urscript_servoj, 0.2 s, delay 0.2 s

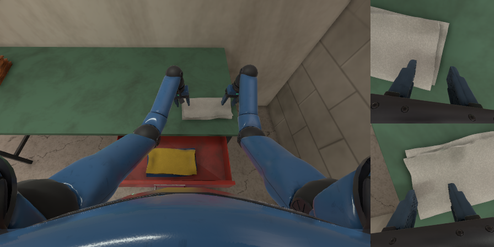R joints 8 36 67 10 -104 -7, 636 -251 886, -1 18 -98, -2 98 18, 54. L joints -17 39 62 9 -98 20, 631 13 886, 0 -17 -99, -2 99 -17, 54. Torso joints 677. Base. Head 0 60. Camera 97 1 1586, 50 0 -87, 0 -100 0
servoj([0.1338, 0.6344, 1.1610, 0.1804, -1.8204, -0.1157]) # right
rq_move(108) # right
servoj([-0.2930, 0.6790, 1.0839, 0.1627, -1.7093, 0.3405]) # left
rq_move(109) # left
set_torso([0.677])
set_base([0.000, 0.000, 0.0000])
set_head([-0.0009, 1.0508])

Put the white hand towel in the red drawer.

servoj([0.1360, 0.6345, 1.1545, 0.1806, -1.8145, -0.1186]) # right
servoj([-0.2950, 0.6800, 1.0755, 0.1619, -1.7019, 0.3410]) # left
set_base([0.000, -0.001, -0.0008])
